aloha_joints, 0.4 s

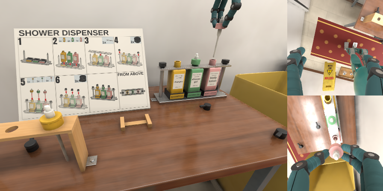R joints 91 75 -66 51 -87 102 -159, 529 -519 284, 1 0 -100, 92 -40 1, 24, tips 0 -20 145, 12 21 146, -12 20 146. L joints 65 93 -21 111 -69 115 -47, 343 380 352, 0 0 -100, 0 -100 0, 126, tips 0 75 145, 12 -74 147, -12 -74 147. Torso joints 481. Base. Head -27 27. Camera 190 -41 265, 79 -40 -45, -45 -89 0
[1.129, 1.623, -0.371, 1.939, -1.199, 2.015, -0.822, 1.00, 0.000, 0.075, 0.145, 0.012, -0.074, 0.147, -0.012, -0.074, 0.147, 1.589, 1.303, -1.156, 0.892, -1.514, 1.779, -2.777, 0.19, 0.000, -0.020, 0.145, 0.012, 0.021, 0.146, -0.012, 0.020, 0.146, 0.481, 0.000, 0.000, 0.000, -0.471, 0.472]

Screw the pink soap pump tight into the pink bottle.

[1.129, 1.623, -0.371, 1.938, -1.199, 2.015, -0.822, 1.00, 0.000, 0.075, 0.145, 0.012, -0.074, 0.147, -0.012, -0.074, 0.147, 1.542, 1.318, -1.151, 0.940, -1.504, 1.731, -2.755, 0.07, 0.000, -0.006, 0.139, 0.012, 0.011, 0.142, -0.012, 0.009, 0.143, 0.480, 0.000, 0.000, 0.000, -0.471, 0.472]
